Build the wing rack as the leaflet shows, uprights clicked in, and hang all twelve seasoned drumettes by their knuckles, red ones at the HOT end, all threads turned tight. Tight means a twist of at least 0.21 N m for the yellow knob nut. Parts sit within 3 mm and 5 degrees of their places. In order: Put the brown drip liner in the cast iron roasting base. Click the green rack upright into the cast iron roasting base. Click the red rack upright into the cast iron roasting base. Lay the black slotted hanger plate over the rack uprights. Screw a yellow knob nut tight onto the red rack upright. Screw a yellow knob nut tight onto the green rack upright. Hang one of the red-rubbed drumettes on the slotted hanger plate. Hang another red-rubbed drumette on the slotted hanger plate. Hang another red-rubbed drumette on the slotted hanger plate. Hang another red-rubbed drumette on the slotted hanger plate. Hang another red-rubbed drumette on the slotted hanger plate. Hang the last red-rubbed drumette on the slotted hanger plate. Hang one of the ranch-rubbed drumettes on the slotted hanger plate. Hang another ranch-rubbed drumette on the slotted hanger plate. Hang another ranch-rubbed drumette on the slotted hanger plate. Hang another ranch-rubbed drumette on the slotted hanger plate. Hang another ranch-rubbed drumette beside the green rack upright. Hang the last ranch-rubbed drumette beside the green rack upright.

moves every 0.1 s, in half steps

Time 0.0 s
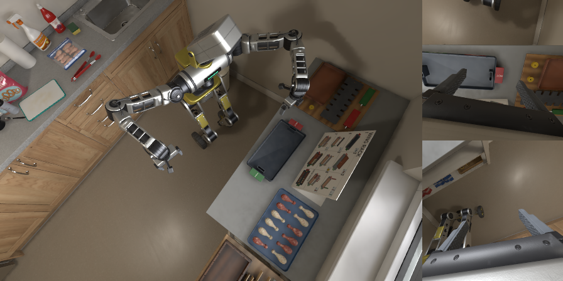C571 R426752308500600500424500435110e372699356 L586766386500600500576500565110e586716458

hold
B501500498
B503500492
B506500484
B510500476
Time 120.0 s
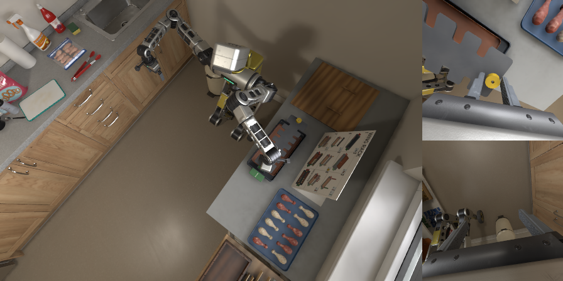C571 R382778462500600500422500563110e420726524 L549781307500600500475500403038e511710367

L500500500500380500500e475532492
L498500500500380500500
L498500500500382500500e481530492
L500500500500382500500
L500500500500382500500e485528493
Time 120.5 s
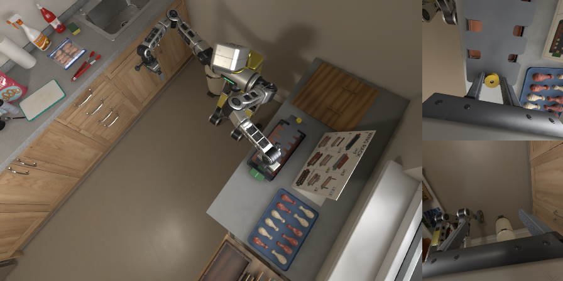C571 R382778462500600500422500563110e420726524 L549781307500600500576500435037e505718364

L500502500500382500500
L500500500500382500500e489526493
L498500500500380500500
L498500500500380500500e491524494
L500502500500382500500
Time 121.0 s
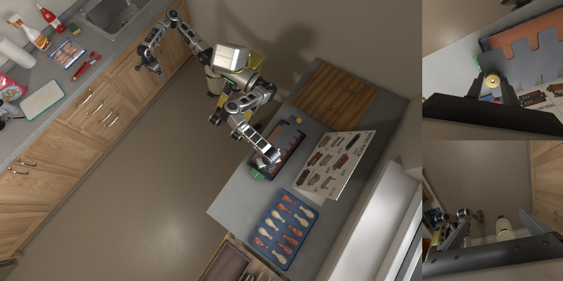C571 R382778462500600500422500563110e420726524 L548781307500600501592500540037e502726363

L502500500498382502500
L500500500498380500500e495520495
L500500500500380500500
L500500500500382500500
L500500500500382500500e495522495
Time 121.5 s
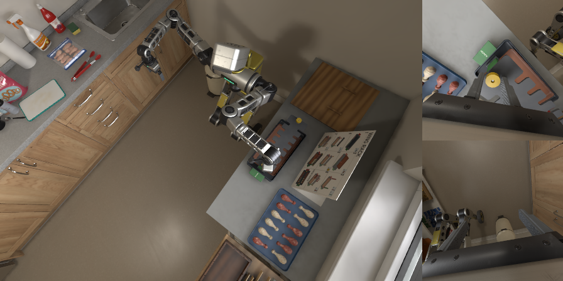C571 R382778462500600500422500563110e420726524 L548781307500600500504500600037e500732361

L500502500500382500500
L500500500498382500500e497516497
L500500500498380500500
L500500500500380502500
L502502500500382500500e499514496
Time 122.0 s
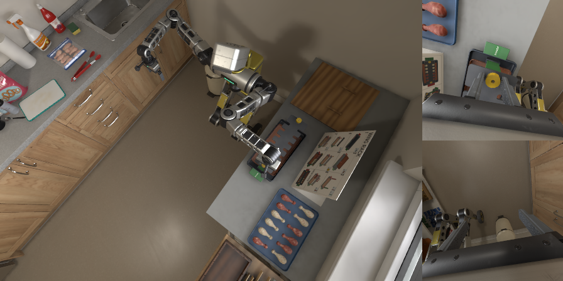C571 R382778462500600500422500563110e420726524 L549781307500600500412500547037e500738359

L500500500500382500500
L498500500500398500482
L500500500500480500500
L500500500500568500500e499488506
L502500500500610500500
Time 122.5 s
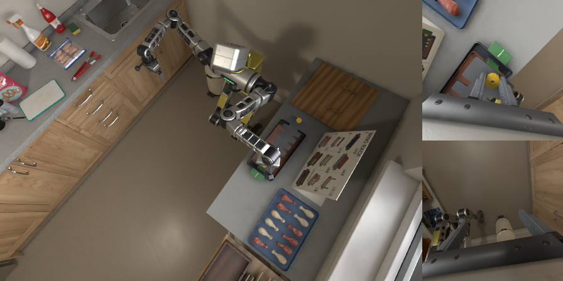C571 R382778462500600500422500563110e420726524 L548781307500600500405500531029e500739359

L502500500500620500500
L502500500500620500500e503478505
L502500500500620500500
L502500500500618500500
L502500498500618500500e505478505
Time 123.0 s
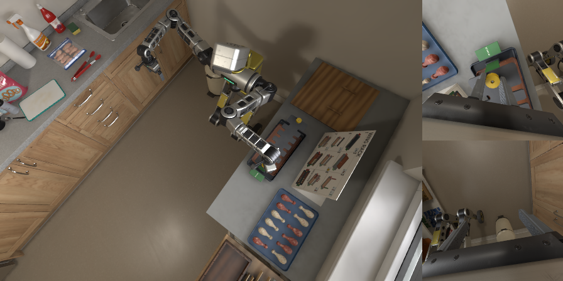C571 R382778462500600500422500563110e420726524 L548782307500600500487500599029e500734360

L502500498500618500500
L502500498500620500500
L502500498500620500500e505476505
L502500498500618500500
L502498498500618498500e509474506
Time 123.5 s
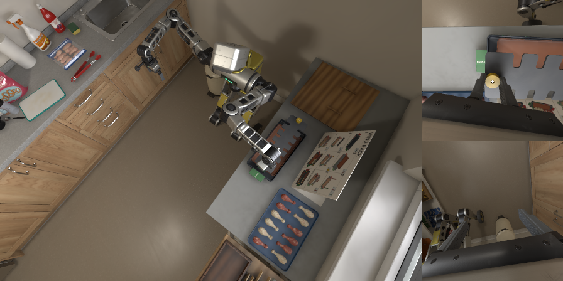C571 R382778462500600500422500563110e420726524 L548782307499600500583501555029e501728362

L502498498500620498500
L502498498500620500500
L502498498500618498500e511472505
L502498498500618498500
L502498498500620500500
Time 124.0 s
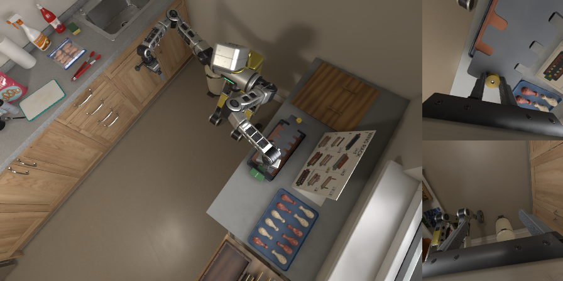C571 R382778462500600500422500563110e420726524 L548782307500600500586500449029e504721364

L502498498500620500500e515470507
L502498498500618500500
L502498498500618500500e519468508
L502498498500618500500
L502498498500620500500e523466507
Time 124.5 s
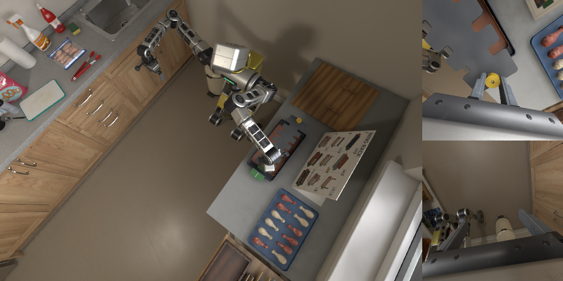C571 R382778462500600500422500563110e420726524 L548782307500600500493500400029e508713366

L502498498500612498500
L500498498500572500500
L498498502500526500500
hold
hold
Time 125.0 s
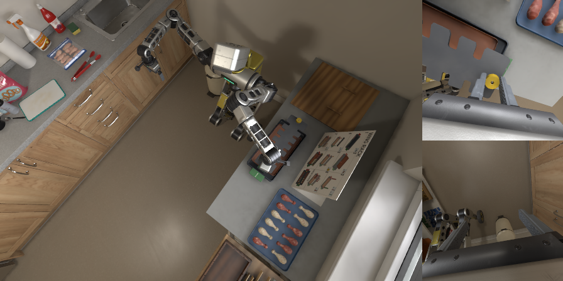C571 R382778462500600500422500563110e420726524 L549782307500600500452500412028e511710367

L498498502500452500510e494510499
L498498502500402500509
L498498502500382502500
L500502500500394502481e481526492
L500502500500456500500
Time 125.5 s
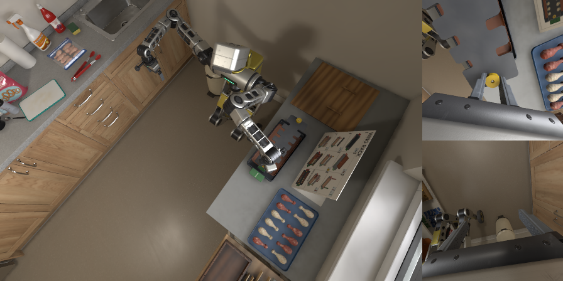C571 R382778462500600500422500563110e420726524 L548781307500600500530500405028e507715365

L500502498500524500500
L500502498500558500500
L500502498500560500500
L500502498500538500500
hold
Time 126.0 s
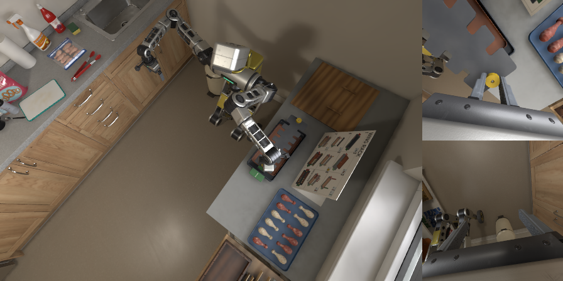C571 R382778462500600500422500563110e420726524 L548781307500600500494500400029e508713366

hold
L500502500500504500512
Le503494503
hold
hold
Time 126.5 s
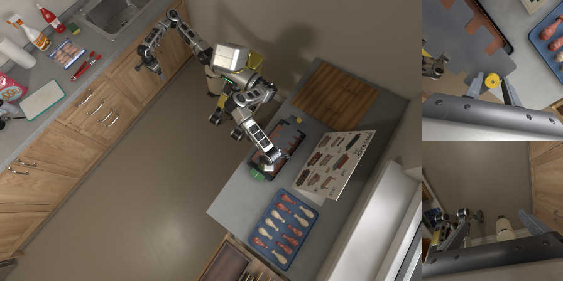C571 R382778462500600500422500563110e420726524 L548782307500600500492500400041e509712366

L500494500
L500472500
L500448500
L500438500
L500442500
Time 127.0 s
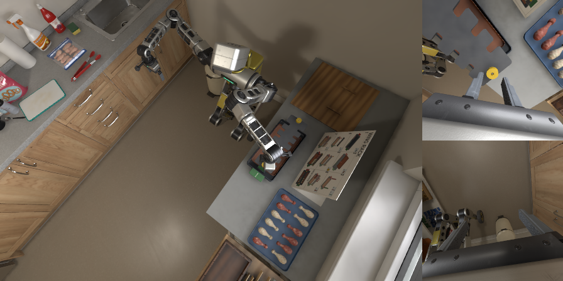C571 R382778462500600500422500563110e420726524 L548771307500600500492500400041e510710368

L500466500
L500488500
hold
hold
B501500501
B508500502
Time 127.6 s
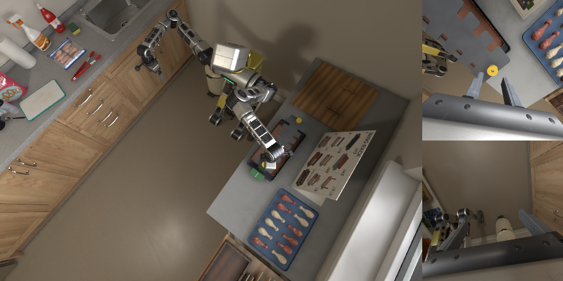C571 R382778462500600500422500563110e420726523 L548768307500600500492500400041e511708368

B518500504
B528500506
B536500508
B544500509
L500500498 B551501511
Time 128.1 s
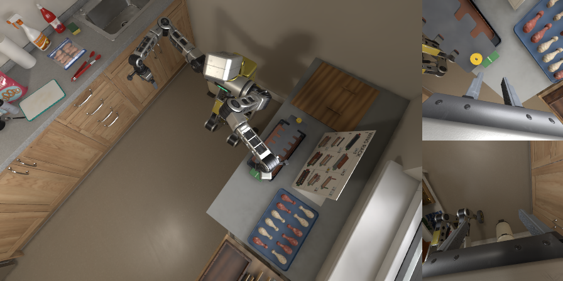C571 R370778443500600500420500560110e408726508 L541768293500600500495500400041e503708356

B557501512
B561501513
B565501514
B568501515
B569501515
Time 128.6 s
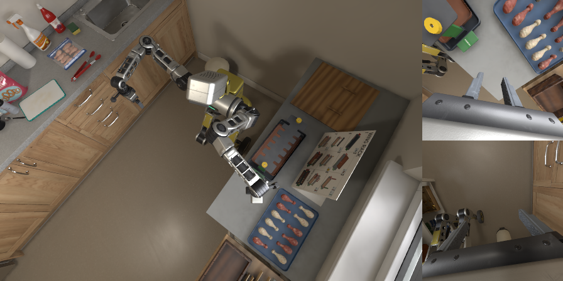C571 R350778407500600500417500556110e385726475 L528768266500600500500500400041e487708328

B568501515
B567501515
B565501514
B561501513
B555500512
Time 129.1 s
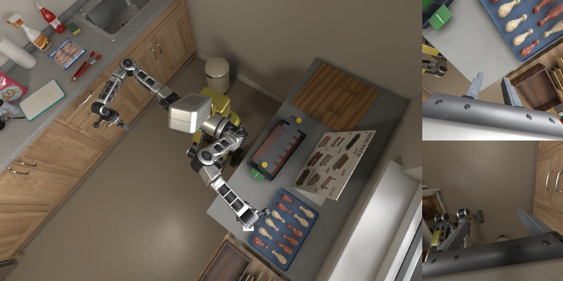C571 R331778370500600500414500552110e362726439 L517768239500600500505500400041e472708297

B548500511
B541500509
B534501508
B525500506
B516500503
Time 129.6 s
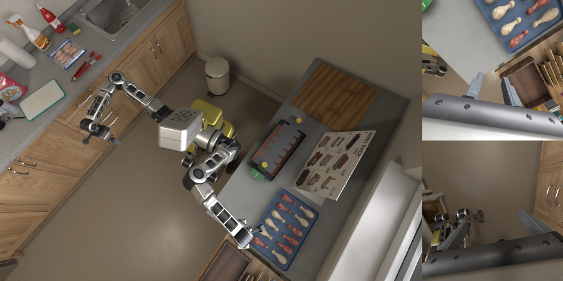C571 R322778349500600500413500549110e349726417 L511768224500600500508500400041e464708279

B507500501
hold
hold
hold
hold
hold
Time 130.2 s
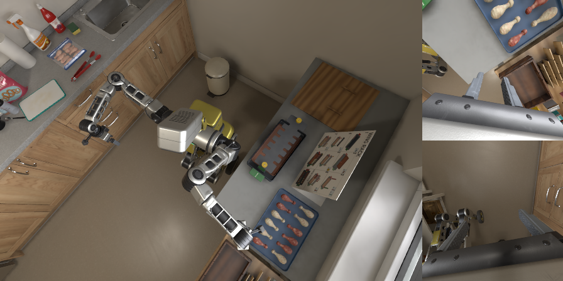C571 R322778349500600500413500549110e348726416 L511768223500600500508500400041e464708278

B508500500
B522500501
B538500502
B549500503
B554500502
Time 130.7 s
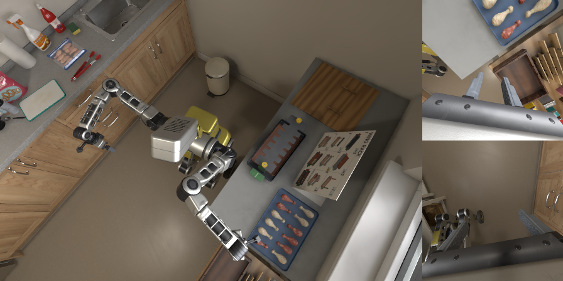C571 R315778335500600500413500549110e341726403 L505768211500600500509500400041e457708265

B552500502
B545500502
B532500502
B516500501
hold
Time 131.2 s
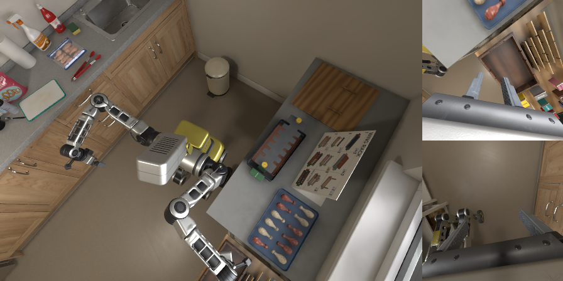C571 R304778316500600500412500548110e331726383 L495768193500600500510500400041e447708247

hold
hold
hold
hold
L513504499492492506496
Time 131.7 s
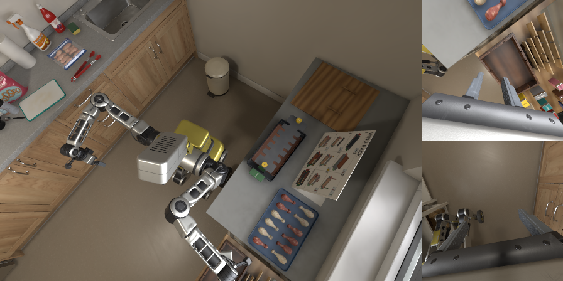C571 R305778317500600500412500548110e331726384 L496768194500600500510500400041e448708247

L526510496482484516500
L547518492467468527500
L564524488456450533500
L576524491452436530500
L581520494453428524500e548472505
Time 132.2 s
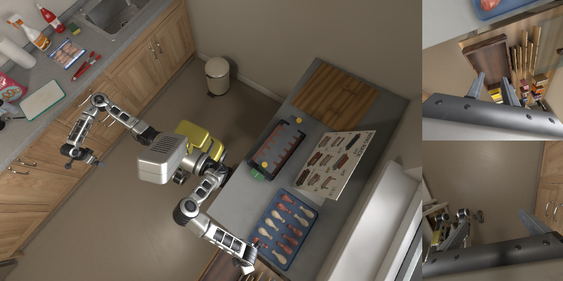C571 R305778316500600500412500548110e331726384 L510773191483592465547476415037e459702246

L584516501459420517500e534480506
L585516505464416512500
L584514509469414509500
L581512514472414508500
L580510520474412506500e478520487
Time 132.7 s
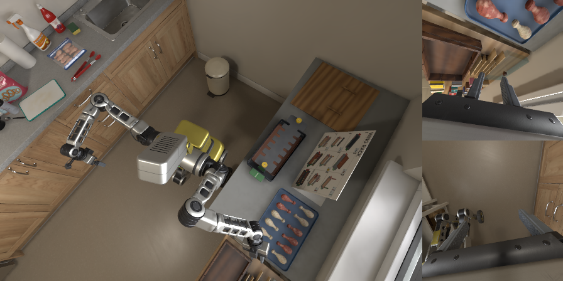C571 R305778316500600500412500548110e331726384 L532777193515574435593467484037e463701245

L578510526474412504500e475526484
L575508531472412504500e472536479
L574510537470414506500e473542473
L571512541466414505500e478548468
L568516544465414502500e483552465
